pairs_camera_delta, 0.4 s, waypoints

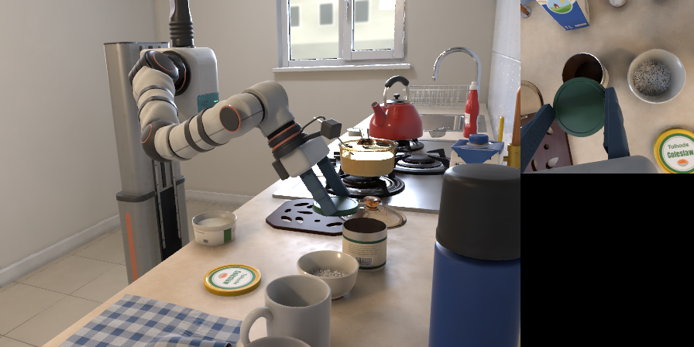R 118 56 759, 53 84 0, -40 25 -88, 80. Camera 370, -4 -97 -26

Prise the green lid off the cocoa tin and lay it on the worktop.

position x=-43 y=+44 z=+30 rotation rx=+0.0 ry=-0.3 rz=-0.5 grip=-9
